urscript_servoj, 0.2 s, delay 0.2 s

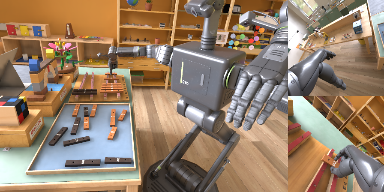R joints 113 125 -109 74 46 -73 79, 25 -841 57, 0 0 -100, -49 -87 0, 13, tips 16 27 124, 15 67 126, 7 44 67, -10 41 60, -22 40 55. L joints 97 65 -37 111 83 -113 38, 414 340 404, 0 0 -100, -100 0 0, 96, tips 15 12 123, 21 -106 124, 4 -106 125, -13 -107 122, -28 -104 102. Torso joints 214. Base. Camera 805 450 586, -60 -67 -44, -76 65 7
servoj([1.9691, 2.1732, -1.8964, 1.2883, 0.8045, -1.2657, 1.3809]) # right
rq_move(219) # right
set_thumb([0.016, 0.027, 0.124]) # right
set_index([0.015, 0.067, 0.126]) # right
set_middle([0.007, 0.044, 0.067]) # right
set_ring([-0.010, 0.041, 0.060]) # right
set_little([-0.022, 0.040, 0.055]) # right
servoj([1.6998, 1.1278, -0.6438, 1.9445, 1.4406, -1.9746, 0.6689]) # left
rq_move(0) # left
set_thumb([0.015, 0.012, 0.123]) # left
set_index([0.021, -0.106, 0.124]) # left
set_middle([0.004, -0.106, 0.125]) # left
set_ring([-0.013, -0.107, 0.122]) # left
set_little([-0.028, -0.104, 0.102]) # left
set_torso([0.214])
set_base([0.000, 0.000, 0.0000])

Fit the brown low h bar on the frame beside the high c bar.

servoj([1.9272, 2.1856, -1.8107, 1.3461, 0.8177, -1.3158, 1.3498]) # right
rq_move(214) # right
set_thumb([0.016, 0.026, 0.124]) # right
set_index([0.015, 0.068, 0.126]) # right
set_middle([0.007, 0.043, 0.073]) # right
set_ring([-0.010, 0.039, 0.063]) # right
set_little([-0.021, 0.039, 0.058]) # right
